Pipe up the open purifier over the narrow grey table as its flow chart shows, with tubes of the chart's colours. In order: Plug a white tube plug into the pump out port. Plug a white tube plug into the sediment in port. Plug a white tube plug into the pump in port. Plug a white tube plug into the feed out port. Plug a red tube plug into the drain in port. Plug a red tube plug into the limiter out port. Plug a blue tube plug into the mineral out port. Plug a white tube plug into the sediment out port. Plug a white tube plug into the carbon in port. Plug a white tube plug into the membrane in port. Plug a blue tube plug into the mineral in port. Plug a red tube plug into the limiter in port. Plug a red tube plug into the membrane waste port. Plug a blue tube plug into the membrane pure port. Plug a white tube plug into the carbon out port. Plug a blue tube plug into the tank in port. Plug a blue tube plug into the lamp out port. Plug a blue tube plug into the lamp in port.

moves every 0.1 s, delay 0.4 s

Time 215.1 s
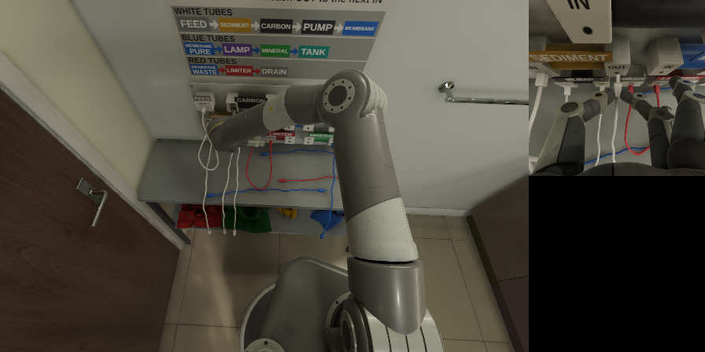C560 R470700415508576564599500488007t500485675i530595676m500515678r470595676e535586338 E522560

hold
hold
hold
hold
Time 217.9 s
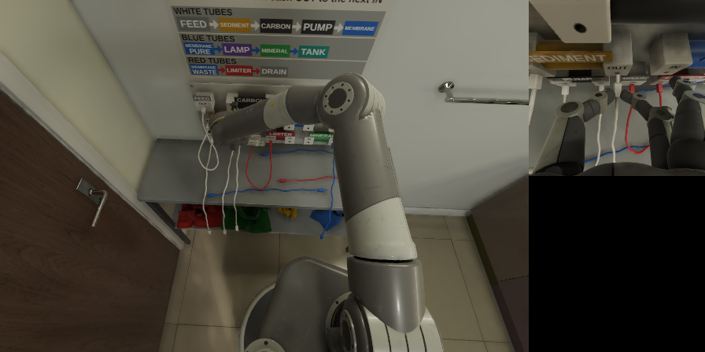C560 R470703417507580559599500488007t500485675i530595676m500515678r470595676e535589339 E522560

R501496502
R501496502
hold
hold
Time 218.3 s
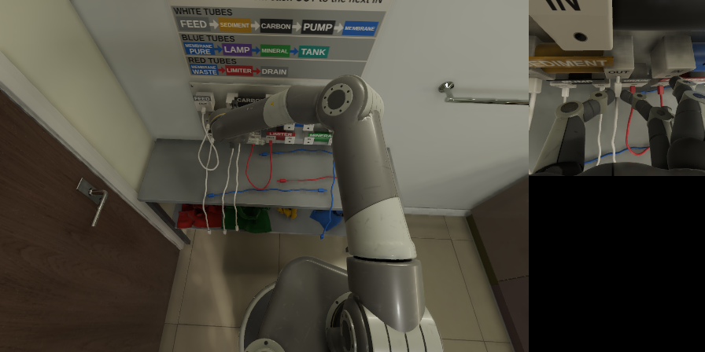C560 R470703419507581558599500488007t500485675i530595676m500515678r470595676e535589339 E522560

R501497503501500500500
hold
R501498502502500500500t500518492i500499501m500467483r500499500
R501497501508500499500t500515494m500473487
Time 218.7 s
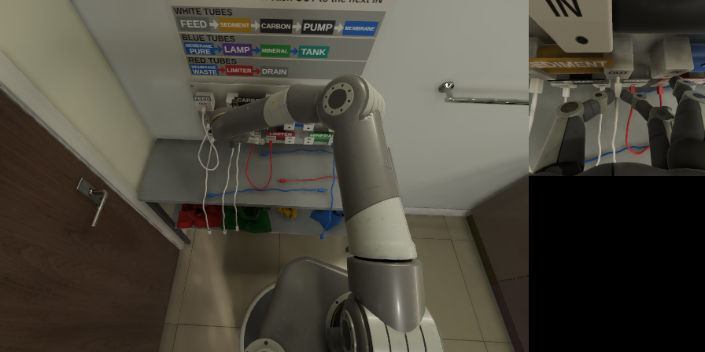C560 R470702419507581558599500488007t500485675i530595676m500515678r470595676e536589339 E522560

R501496500515499498500t500512495m500477489
R501495499518499498500t500510496m500479491
R501495500519499498500t500509496m500482492e489504500
R500497500519499498500t500508497m500483493e490511502
